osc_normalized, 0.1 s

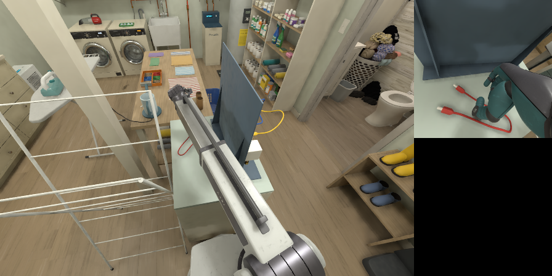R 729 228 1024, 29 5 -96, -51 -84 -20, 12, tips 17 26 104, 18 70 105, 6 37 87, -9 31 78, -18 32 70. Base. Head 0 49. Camera 33 172 1682, 66 0 -75, 0 -100 0

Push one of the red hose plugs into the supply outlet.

[0.024, -0.016, -0.109, -0.021, 0.003, -0.027, 0.73, 0.000, 0.000, 0.000, 0.000, 0.000, 0.000, 0.000, 0.000, 0.000, 0.000, 0.000, 0.000, 0.000, 0.000, 0.000, 0.000, 0.000, 0.000, 0.000, 0.000]
